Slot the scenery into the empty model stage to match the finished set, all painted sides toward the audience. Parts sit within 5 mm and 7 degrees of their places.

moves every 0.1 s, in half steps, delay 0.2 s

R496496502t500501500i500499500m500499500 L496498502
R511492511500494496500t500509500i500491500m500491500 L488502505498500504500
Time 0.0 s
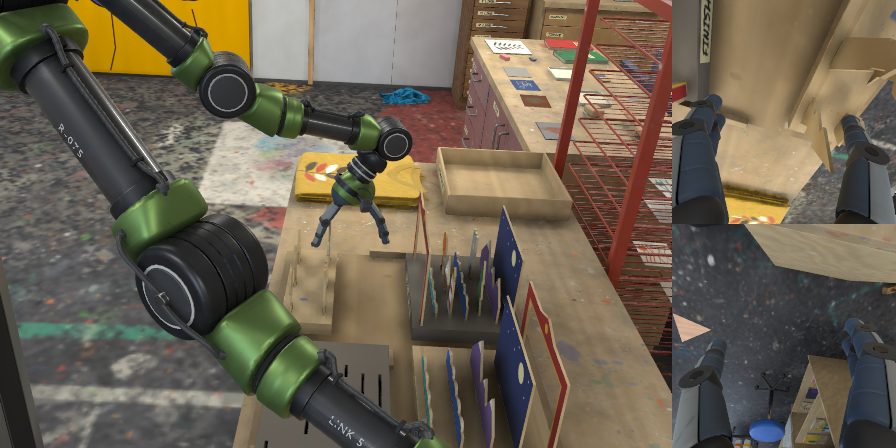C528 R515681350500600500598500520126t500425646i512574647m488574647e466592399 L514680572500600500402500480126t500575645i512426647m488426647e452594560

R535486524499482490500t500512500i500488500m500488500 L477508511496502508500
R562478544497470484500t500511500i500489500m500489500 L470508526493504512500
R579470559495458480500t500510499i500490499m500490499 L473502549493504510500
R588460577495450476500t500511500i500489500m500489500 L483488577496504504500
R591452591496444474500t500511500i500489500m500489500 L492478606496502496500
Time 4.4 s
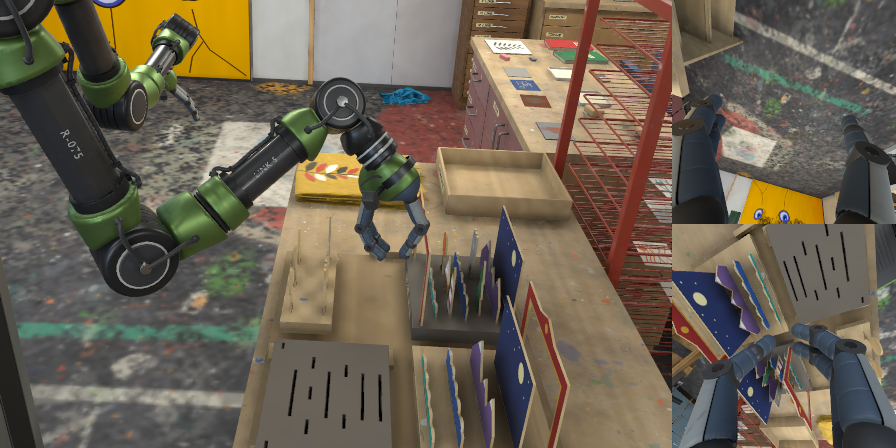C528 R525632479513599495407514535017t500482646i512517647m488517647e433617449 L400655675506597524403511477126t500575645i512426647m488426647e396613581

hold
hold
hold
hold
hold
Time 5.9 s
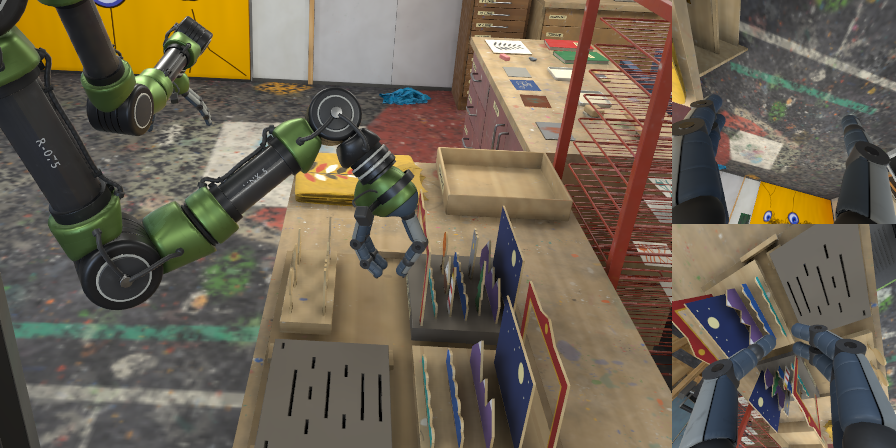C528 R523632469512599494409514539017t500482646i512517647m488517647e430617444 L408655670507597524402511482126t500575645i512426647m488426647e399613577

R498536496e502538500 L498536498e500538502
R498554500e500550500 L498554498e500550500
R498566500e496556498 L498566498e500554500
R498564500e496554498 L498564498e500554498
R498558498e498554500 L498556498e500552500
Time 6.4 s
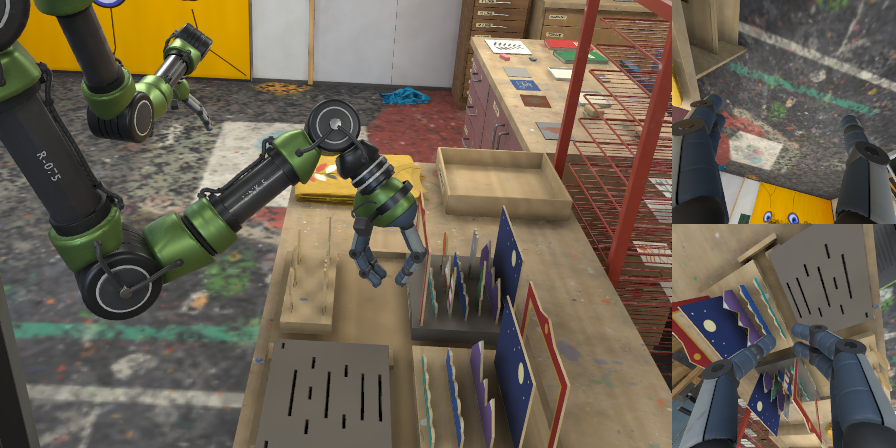C528 R523638468512599494409514539017t500482646i512517647m488517647e430624444 L408661670507597524402511482126t500575645i512426647m488426647e398620577

R498552496e502552500 L498550496e500552500
R498550496e502552500 L498548496e500552502
R498550496e502552500 L498548498e500552502
R498550498e502552502 L498548498e502552502
R498550498e502552502 L498550498e502552502
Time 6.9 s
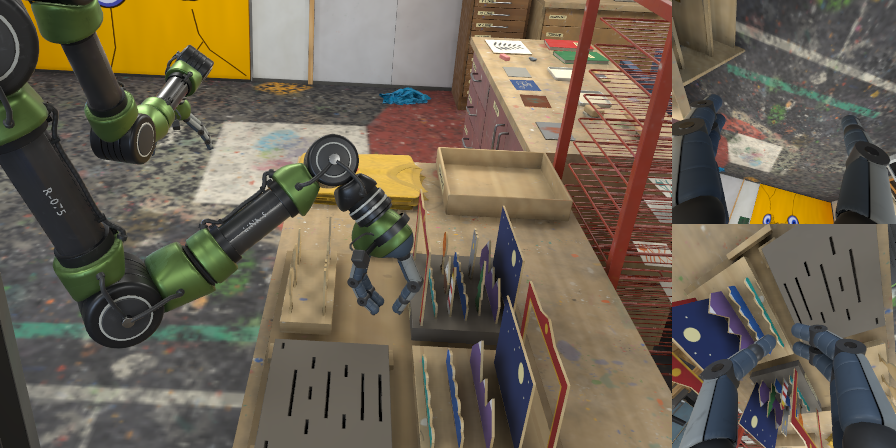C528 R523650468512599494409514539017t500482646i512517647m488517647e430635444 L408674670507597524402511482126t500575645i512426647m488426647e398631577

R498548498e504552502 L498546498e500552502
R498538498e506550504 L498536498e502552504
R498522498 L498520498
hold
hold
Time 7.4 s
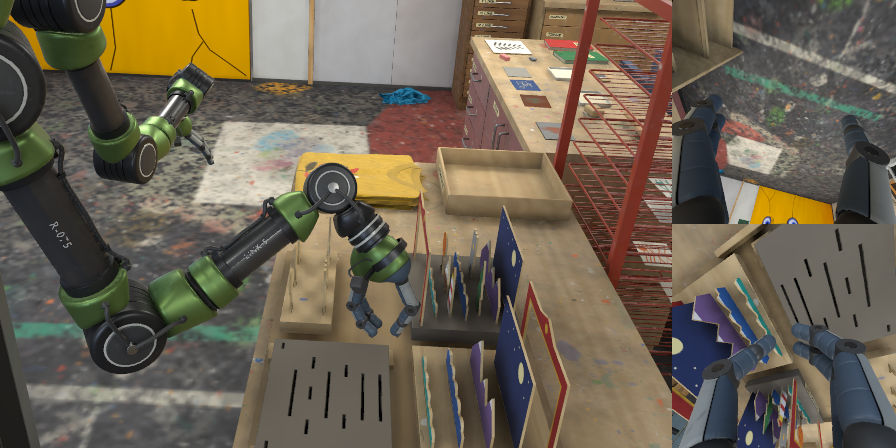C528 R523660468512599494409514539017t500482646i512517647m488517647e430646444 L408683670507597524402511482126t500575645i512426647m488426647e399642577

hold
hold
R512506497
R528512496500498500500
R540518494500488502500
R545518493502476502500
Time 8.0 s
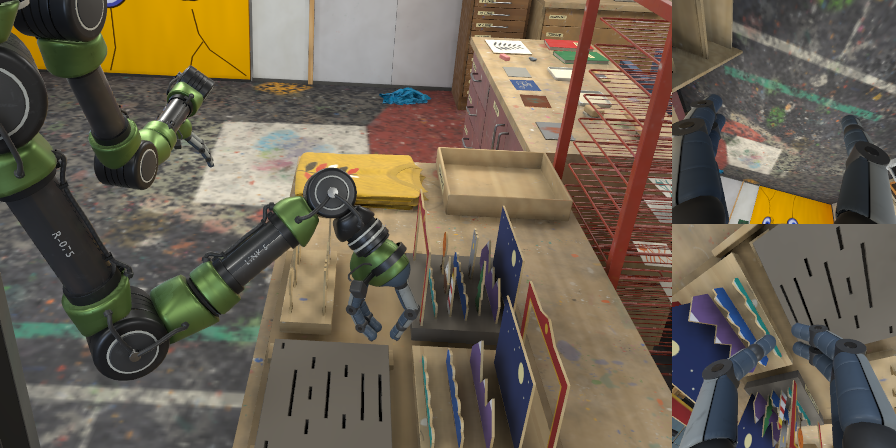C528 R524661468512599494409514539017t500482646i512517647m488517647e431646444 L407684670507597524402511482126t500575645i512426647m488426647e399642577

R545522491502466504500
R547524491504460504500
R548532493504458504500
R548544493502462504500
R544568495502474502500
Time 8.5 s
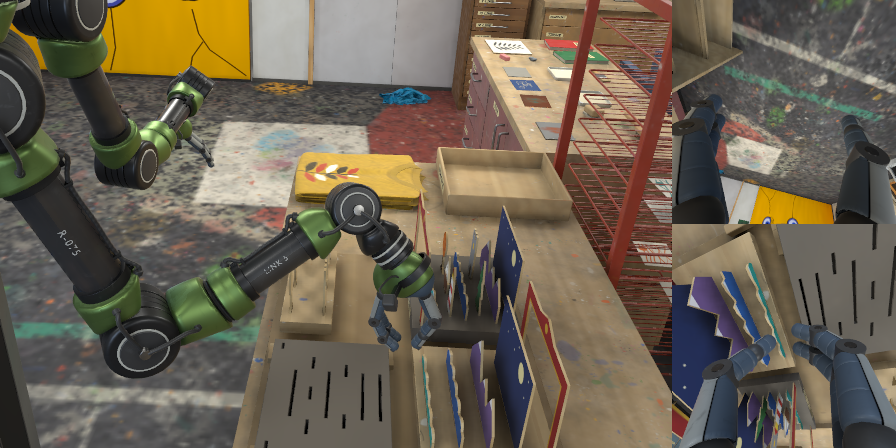C528 R534666467510599498402510518017t500482646i512517647m488517647e436644443 L408684670507597524402511482126t500575645i512426647m488426647e398642577

R538586494
R524586495
R512568497
R502540498
hold
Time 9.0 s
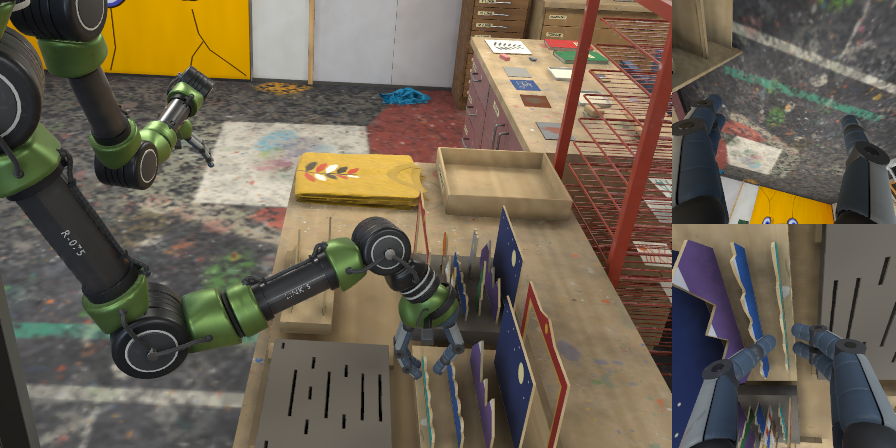C528 R542681466508600500401508506017t500482646i512517647m488517647e438644442 L408684670507597524402511482126t500575645i512426647m488426647e398642577

hold
R498500498
R498500498500498500500
hold
hold
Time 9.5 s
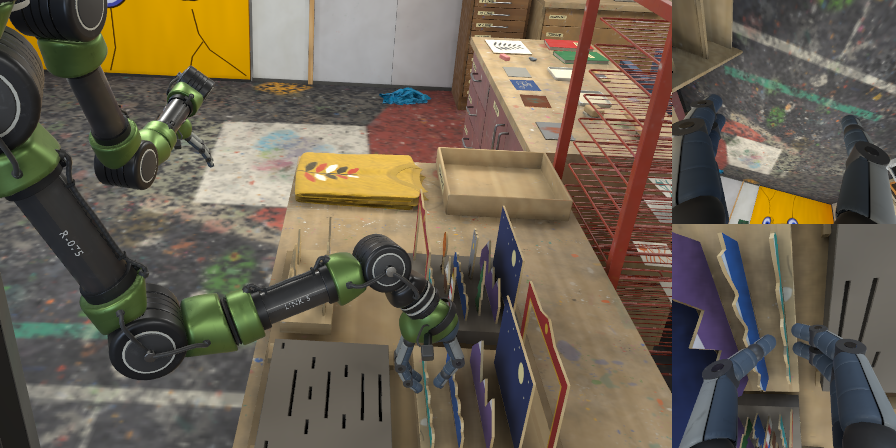C528 R542684466509600500401509506017t500482646i512517647m488517647e438644442 L408684670507597524402511482126t500575645i512426647m488426647e398642577

hold
R500512498
R500526498
R500540498
R498540498
R498528498
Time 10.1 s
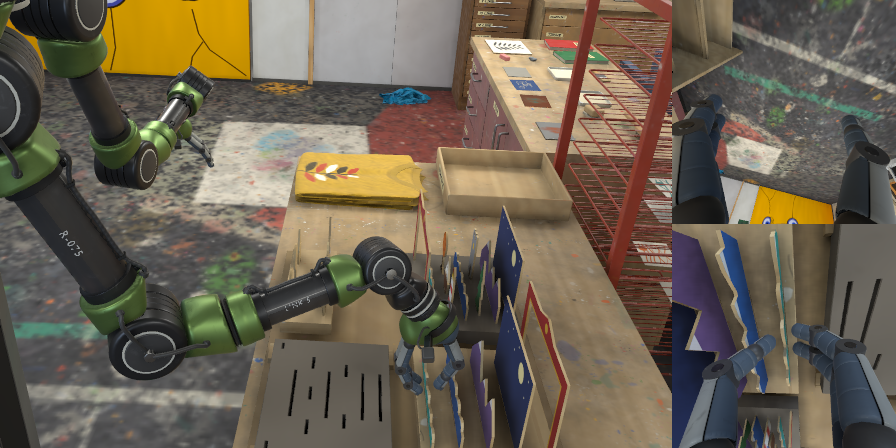C528 R542688466509600500401509506017t500482646i512517647m488517647e438644442 L408684670507597524402511482126t500575645i512426647m488426647e398642577

R498514498
R498504498
hold
hold
Rt500507500i500494501m500494501
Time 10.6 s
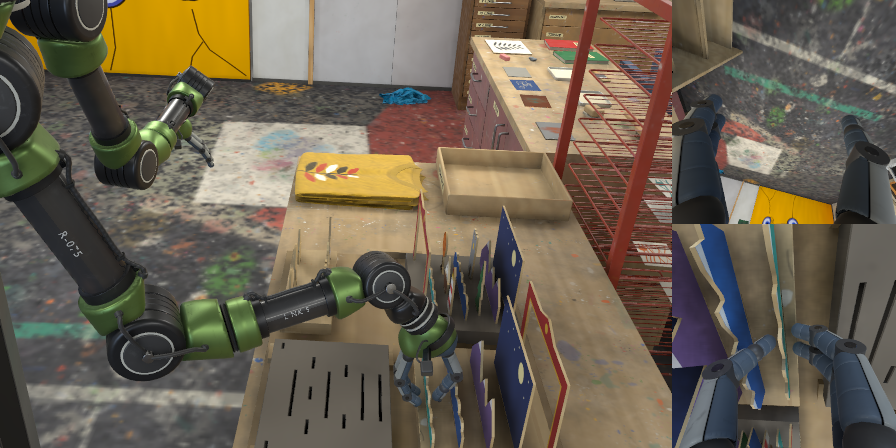C528 R542692466509600500401509506017t500482646i512517647m488517647e437644442 L408684670507597524402511482126t500575645i512426647m488426647e398642577

Ri500492499m500492499
Ri500491498m500491498
Ri500491497m500491497
Rt500502499
Rt500503499
Rt500504498i500495498m500495498
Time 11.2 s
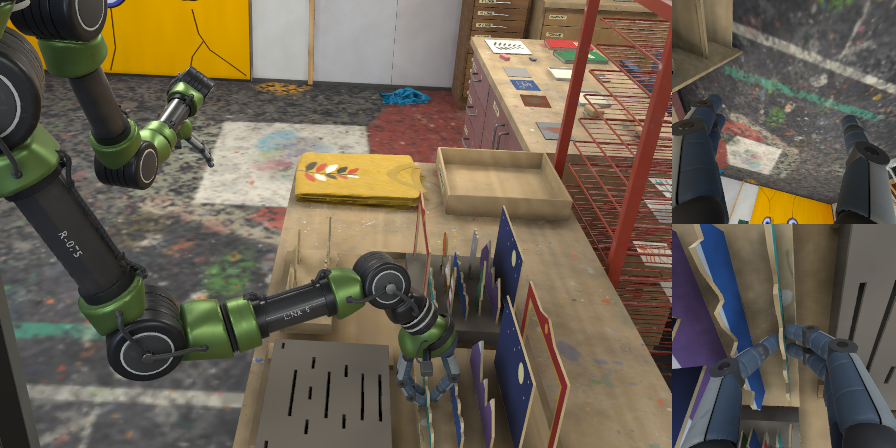C528 R542692466509600500401509506002t500488646i512507645m488507645e437644442 L408684670507597524402511482126t500575645i512426647m488426647e398642577

Rt500505498i500493498m500494498
Rt500506498i500492497m500492497
Rt500507497i500491496m500491496
Rt500508497i500491495
Rt500509496m500491495
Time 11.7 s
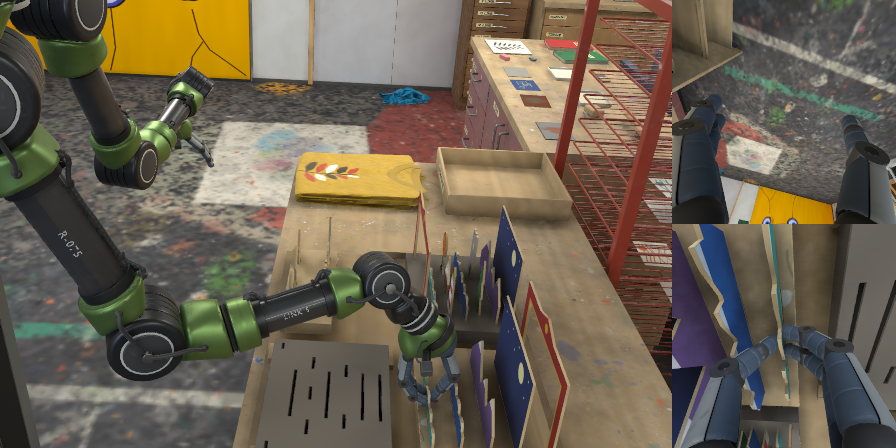C528 R542692466509600500401509506000t500488646i512505645m488505645e437644442 L408684670507597524402511482126t500575645i512426647m488426647e398642577

hold
hold
R498482498
R498462498
R496430498
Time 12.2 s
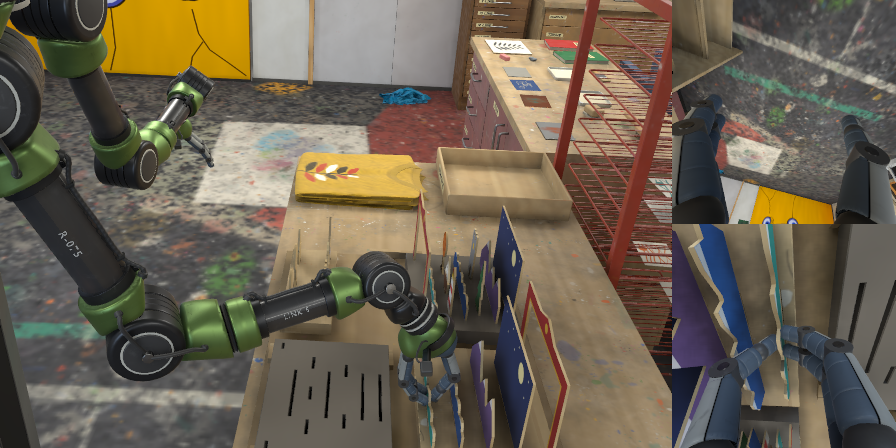C528 R542692466509600500401509506000t500488646i512504644m488504644e437644442 L408684670507597524402511482126t500575645i512426647m488426647e398642577

R490406497
R464396500
R434404502
R400442504
R378482503
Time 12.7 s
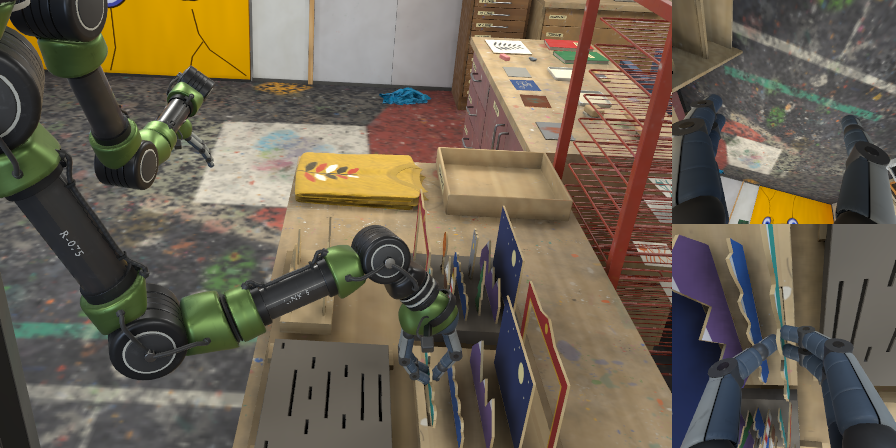C528 R539676467509600500401509506000t500488646i512504644m488504644e436644442 L408684670507597524402511482126t500575645i512426647m488426647e398642577

R366518504 L498498498
R364534504
R366540504
R368542504
R372540503
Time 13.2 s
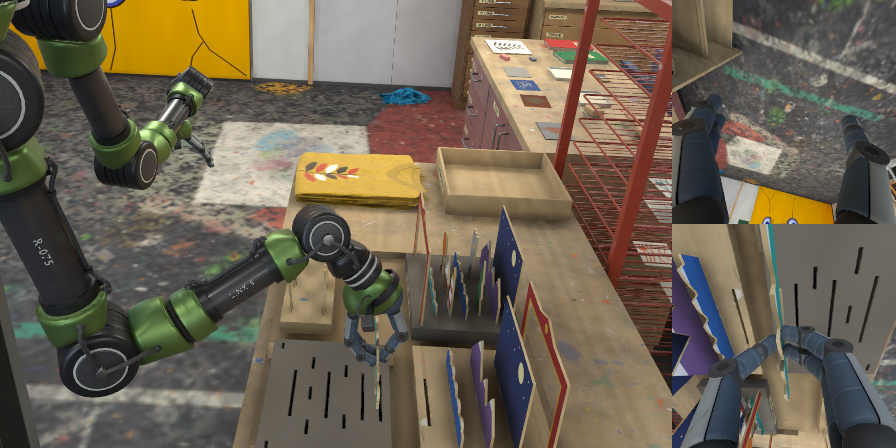C528 R514674468509600500401509506000t500488646i512504644m488504644e414650436 L407684670507597524402511482126t500575645i512426647m488426647e399642577

R380538503
R404530502
R430522502
R460512500
hold
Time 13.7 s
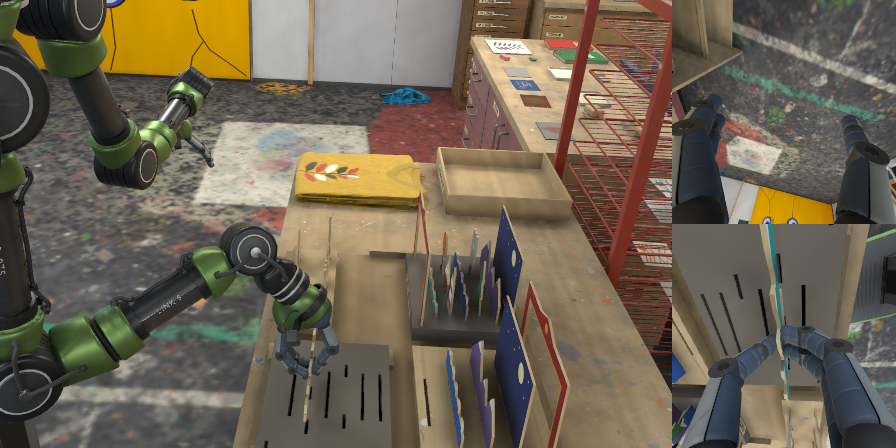C528 R490682469509600499401509506000t500488646i512504644m488504644e395649426 L407684670507597524402511482126t500575645i512426647m488426647e399642577

hold
hold
hold
R496506498500500498500
R494514498502500496500
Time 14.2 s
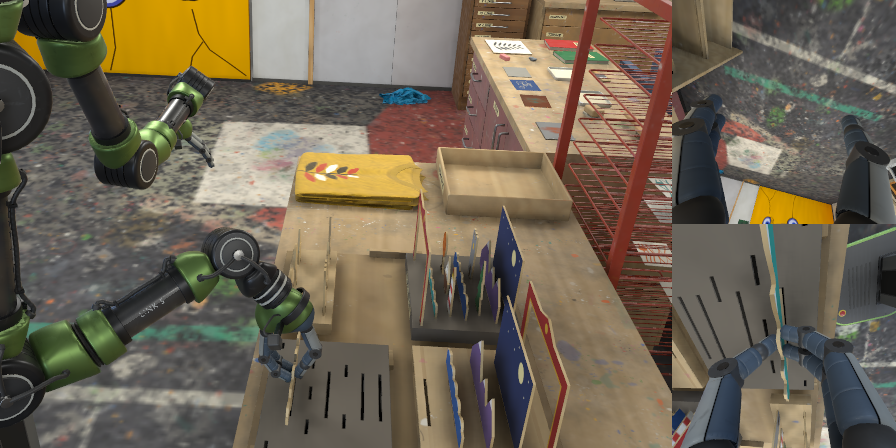C528 R487683470509600500401509506000t500488646i512504644m488504644e394649424 L408684670507597524402511482126t500575645i512426647m488426647e399642578

R496518498
R496518498
R498520498
R498524500
R498528500
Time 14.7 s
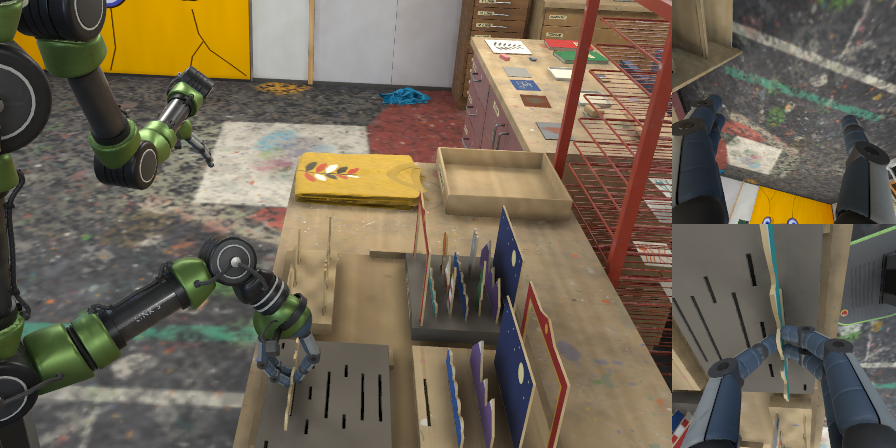C528 R486687470510599500401510506000t500488646i512504644m488504644e392649423 L408684670507597524402511482126t500575645i512426647m488426647e399642577

R498526498
R498518498
hold
hold
hold
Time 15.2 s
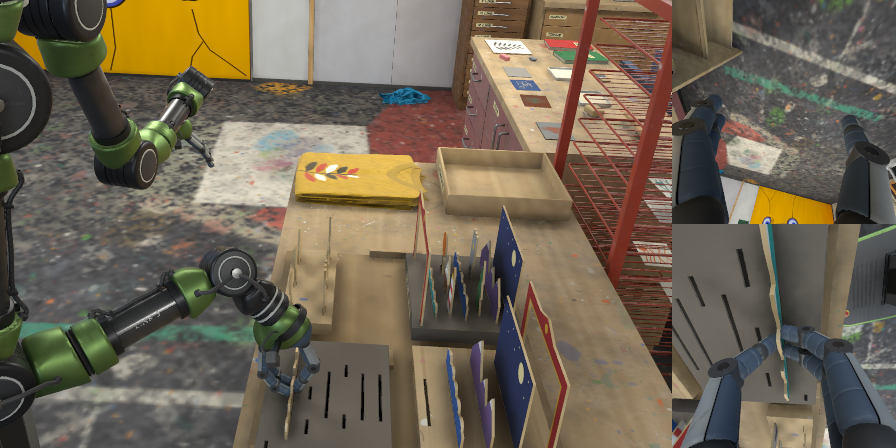C528 R486691470510599500401510506000t500488646i512504644m488504644e392649423 L408684670507597524402511482126t500575645i512426647m488426647e399642577

Rt500493499i500511504m500511504
Rt500494498i500512505m500512505
Ri500512504m500512504
Rt500491499i500505501m500506501
Rt500493501i500501499m500500499
Ri500498498m500496498
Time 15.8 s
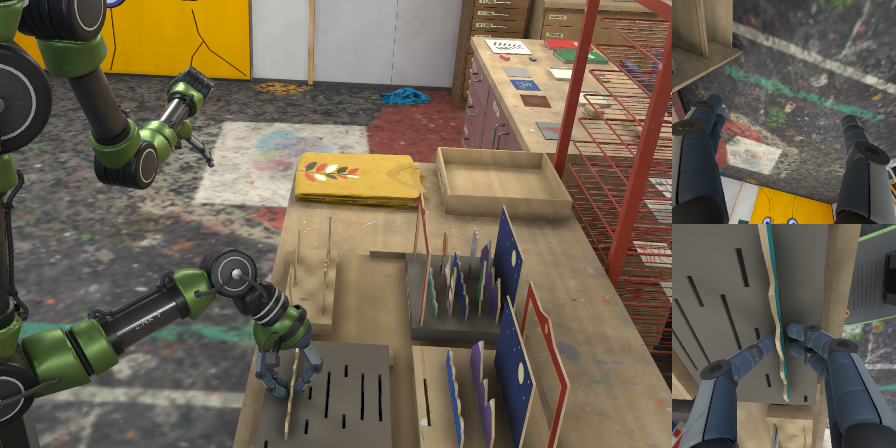C528 R486691470510599500401510506016t500481644i512514648m488514648e392649423 L408684670507597524402511482126t500575645i512426647m488426647e399642578

Ri500497499m500496499
Rt500500501
Rm500499500
hold
hold
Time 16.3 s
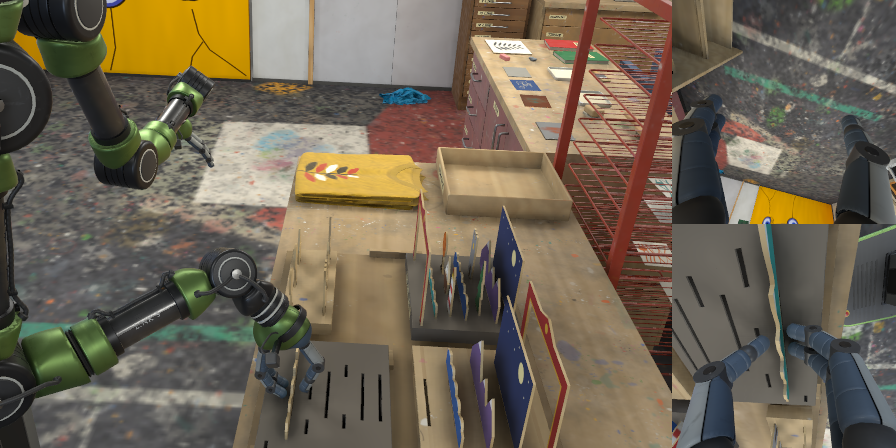C528 R486691470510599500401510506018t500476645i512511646m488511646e392649423 L408684670507597524402511482126t500575645i512426647m488426647e399642577

hold
R500482498
R502462498
R514430497
R530410498500500498500
R564414496498500496500
R597436494498500492500
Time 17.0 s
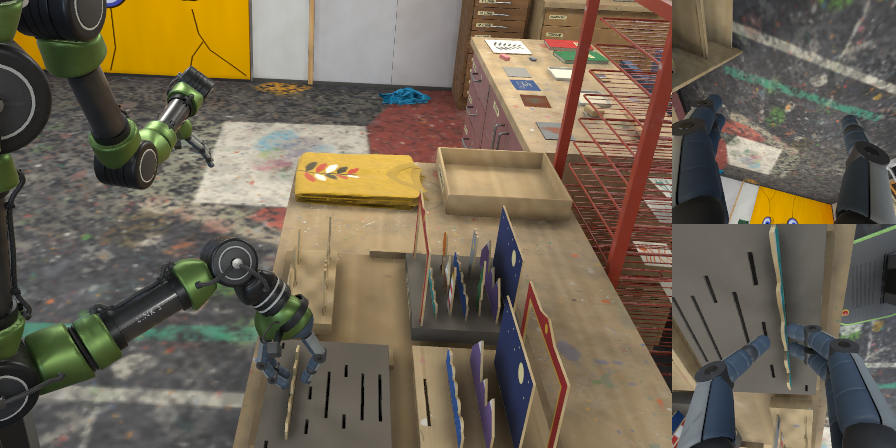C528 R488682470511599501401511506018t500476645i512511646m488511646e394649425 L408684670507597524402511482126t500575645i512426647m488426647e399642578

R623470493499500488500
R637496492499500486500
R639512492499500486500
R641518492499500486500
R639520492499500486500
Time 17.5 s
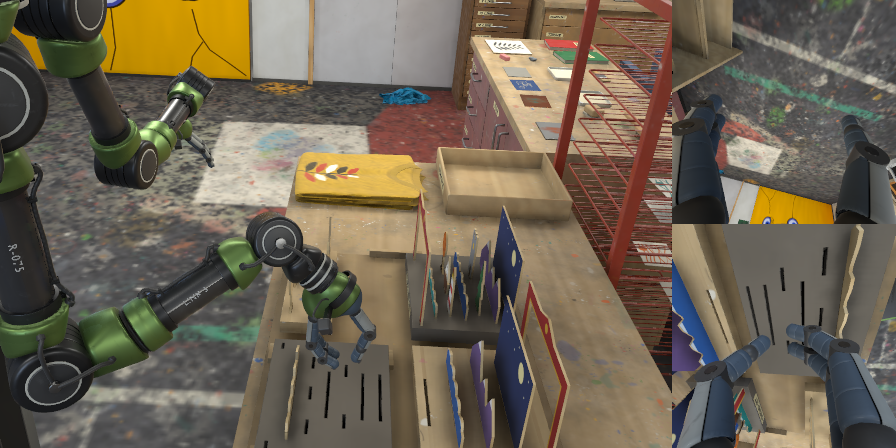C528 R513676469518598499402518505018t500476645i512511646m488511646e411650435 L408684670507597524402511482126t500575645i512426647m488426647e399642577

R639520492499500486500
R635520494499502486500
R627520493499502486500
R603516494
R574512494500500492500
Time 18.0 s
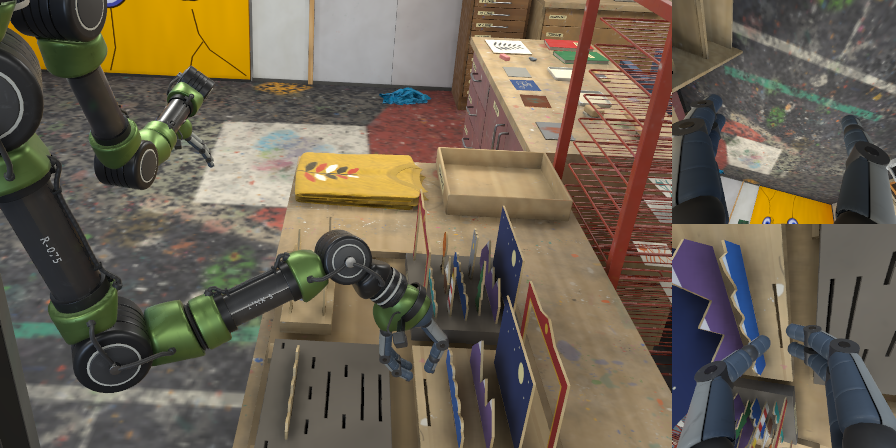C528 R541680468526597498404526506018t500476645i512511646m488511646e430646441 L408684670507597524402511482126t500575645i512426647m488426647e399642577

R542506498
hold
R502500498
hold
hold
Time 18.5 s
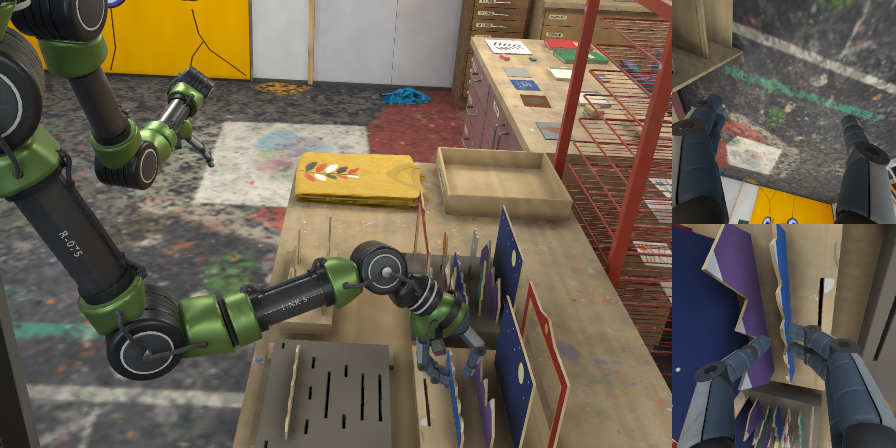C528 R552681467529596498405529506018t500476645i512511646m488511646e437644442 L408684670507597524402511482126t500575645i512426647m488426647e398642577

hold
R498516498
R498530498
R498542498
R498542498
R498532496
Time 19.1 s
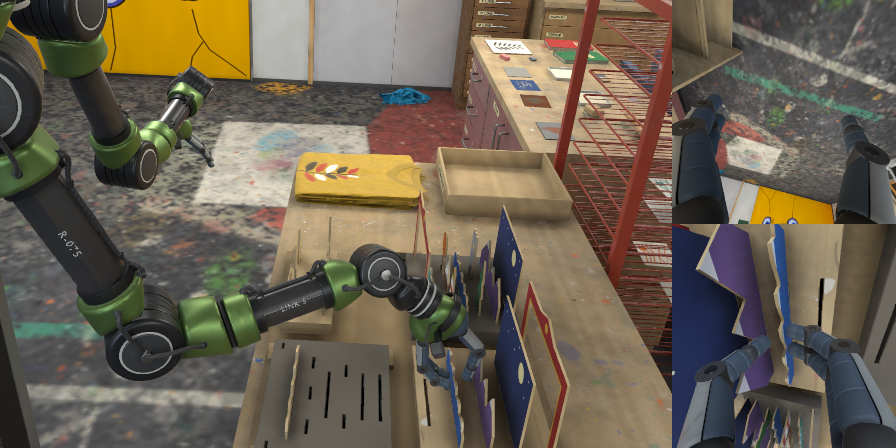C528 R552685467529596498405529506018t500476645i512511646m488511646e436644442 L408684670507597524402511482126t500575645i512426647m488426647e399642577

hold
R498504498
hold
hold
Rt500509500i500488495m500488495
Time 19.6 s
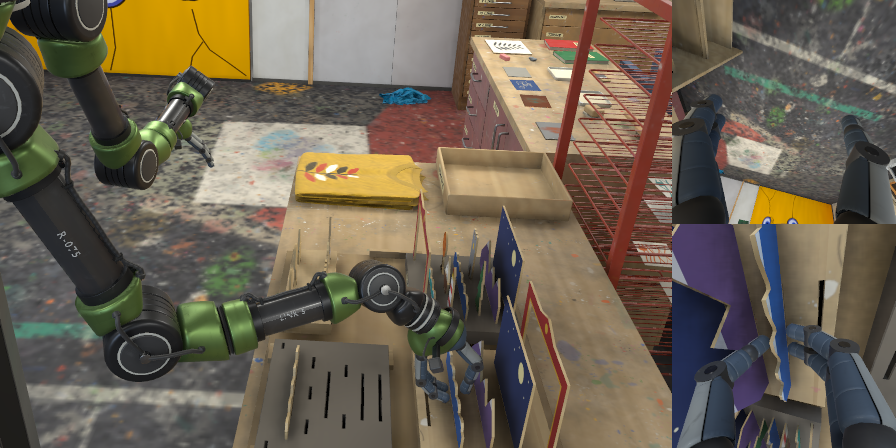C528 R552689467529596498405530506018t500476645i512511646m488511646e436644442 L408684670507597524402511482126t500575645i512426647m488426647e399642577

hold
Rt500509500i500489495m500490495
Rt500504500i500494496m500494496
Rt500505499i500494496m500494496
Rt500508498i500493495m500493495
Rt500511497i500492494m500492494
